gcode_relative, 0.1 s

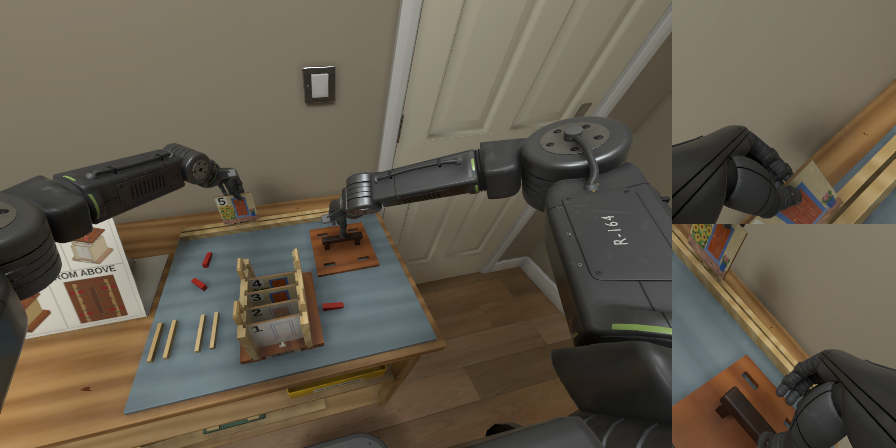R 591 -122 95, -1 0 -100, 99 16 -1, 36, tips 13 15 104, 18 63 105, 3 64 105, -11 64 102, -23 66 92. L 731 135 138, 4 -16 -99, -99 15 -6, 0, tips 13 -33 105, 17 -46 106, 4 -44 105, -10 -41 102, -23 -41 92. Base. Head -12 44. Camera 136 -17 563, 70 -15 -70, -21 -98 0

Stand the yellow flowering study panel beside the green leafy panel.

T1 G91 G1 X0.0 Y0.0 Z0.0 A0.0 B0.0 C0.0 S35.9
T2 G91 G1 X-14.3 Y-5.8 Z13.9 A-0.1 B-0.5 C0.0 S0.0
